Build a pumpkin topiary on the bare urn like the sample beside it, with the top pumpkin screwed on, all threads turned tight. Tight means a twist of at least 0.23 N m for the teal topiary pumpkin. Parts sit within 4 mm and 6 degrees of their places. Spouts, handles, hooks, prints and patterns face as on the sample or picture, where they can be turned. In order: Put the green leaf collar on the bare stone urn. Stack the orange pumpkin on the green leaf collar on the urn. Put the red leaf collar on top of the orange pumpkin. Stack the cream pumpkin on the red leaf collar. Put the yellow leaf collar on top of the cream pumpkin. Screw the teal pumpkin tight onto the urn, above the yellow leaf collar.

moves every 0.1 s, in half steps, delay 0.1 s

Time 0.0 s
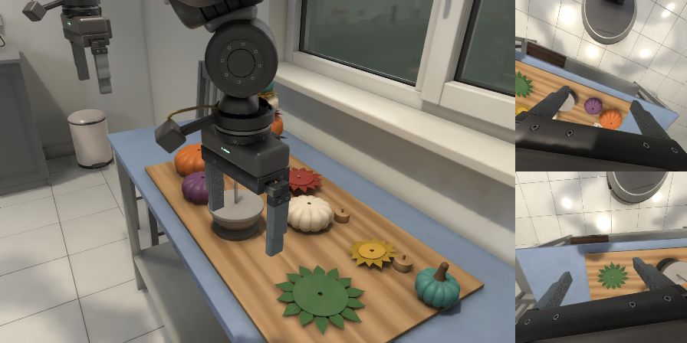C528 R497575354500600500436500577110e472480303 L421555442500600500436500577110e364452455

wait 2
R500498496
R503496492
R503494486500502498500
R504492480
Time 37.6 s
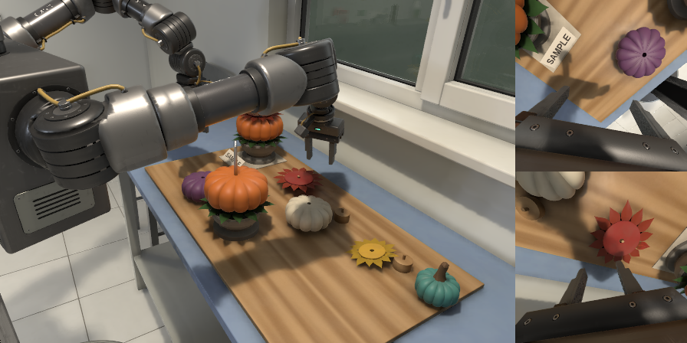C528 R545620495513597520416500554050e523541421 L456612509500600500450500414110e402515528

R486528541507560495500
R490518527504540496500
R497508512502520498500
hold
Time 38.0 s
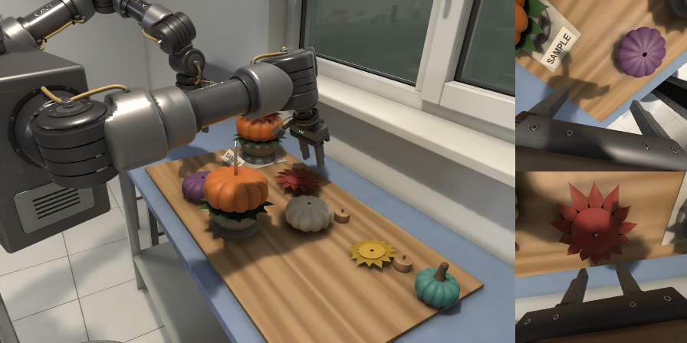C528 R542625503524596517443500582050e516548432 L456612510500600500450500414110e402515528

hold
hold
hold
R506510505
R511522509
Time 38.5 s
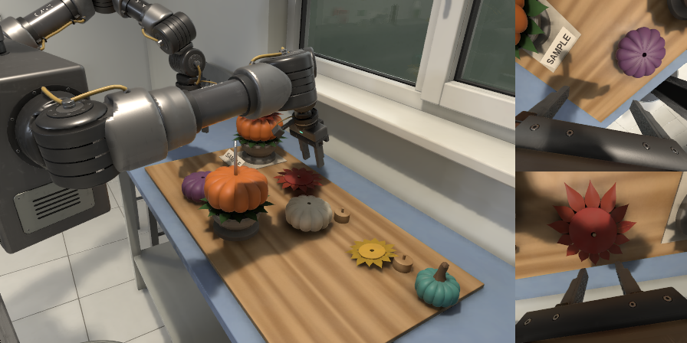C528 R543626503524596516444500583050e516548433 L456612509500600500450500414110e402515528

R517538512
R519544514
R513540509
R506530505
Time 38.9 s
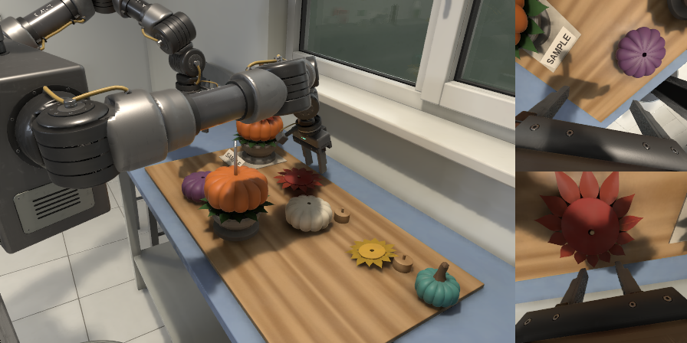C528 R546632505524596516444500583050e513553437 L456612509500600500450500414110e402515528

R502516500
hold
hold
R500498500500502500497
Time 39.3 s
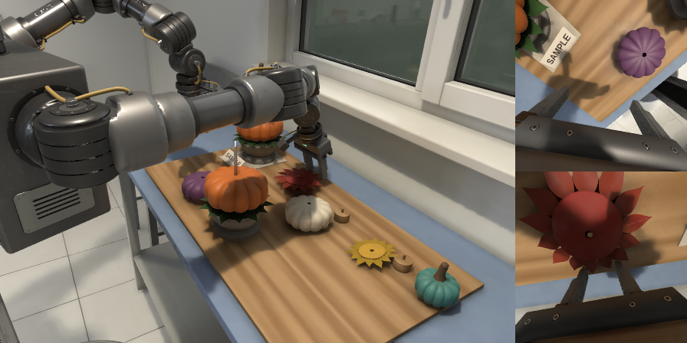C528 R547637506524596516444500583050e512556438 L456612509500600500450500414110e402515528

R500498500500502500496
R498500500500500500500
R498500500500498500497
R500500500
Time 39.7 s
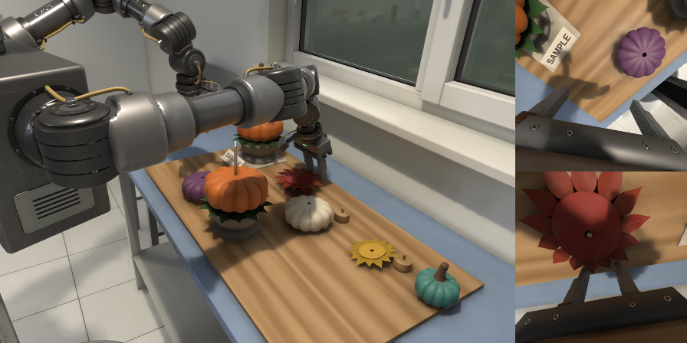C528 R546636506524596516444500583043e512556438 L456612509500600500450500414110e402515528

R500500500500500500497
hold
R500500500500500500497
hold
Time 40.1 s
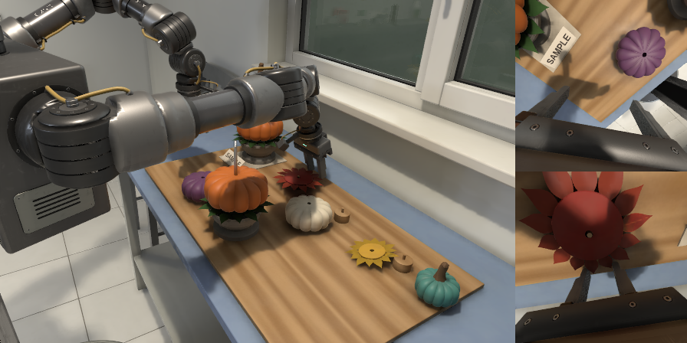C528 R546637506524596516444500583040e512556438 L456612509500600500450500414110e402515528

hold
hold
hold
R500494500
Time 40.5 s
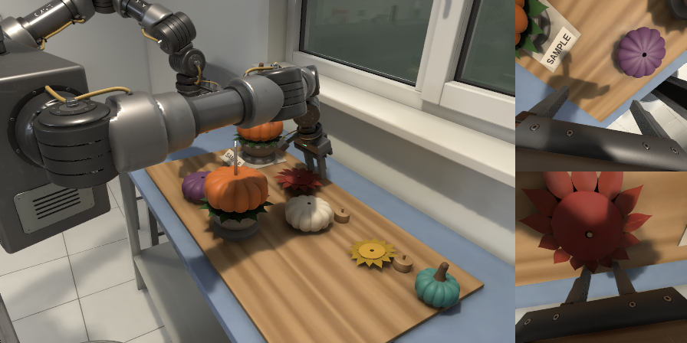C528 R547637506524596516444500583040e512556438 L456612509500600500450500414110e402515528

R500488500
R500478500
R498466500
R490442503500488500500e505458492
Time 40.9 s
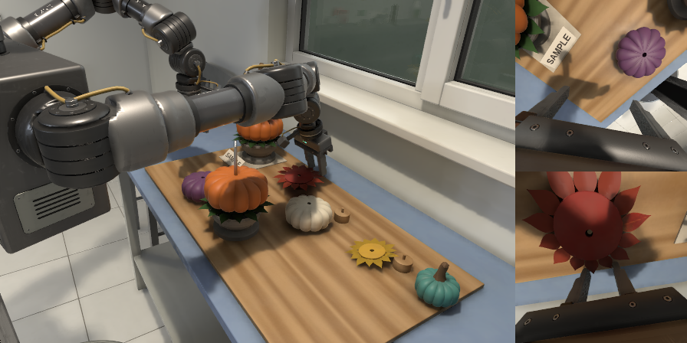C528 R547633506524596516444500583040e512555438 L456612510500600500450500414110e402515528

R479422506500472500500e510440483
R459424510500446500500
R439440513500424500500
R425452509500412500500
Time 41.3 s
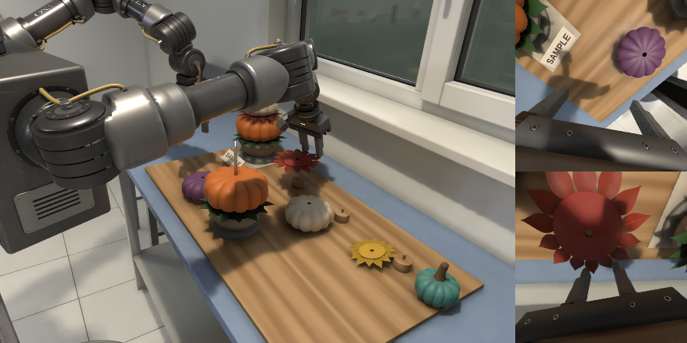C528 R542621507520596521428500570040e514545434 L456612510500600500450500414110e402515528

R419454503500408500500
R416454495500408502500e511456471
R415452486498410502500
R414454476498410500500
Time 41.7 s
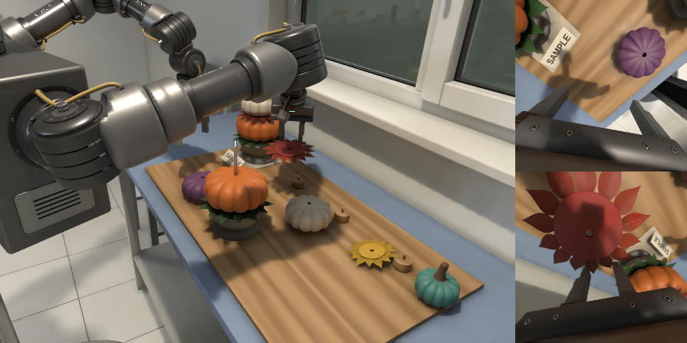C528 R524610507502596529400500505040e518536427 L456612509500600500450500414110e402515528

R414454470500408500500
R419454461500408502500
R424454453498408502500e492450481
R429454445498408500500
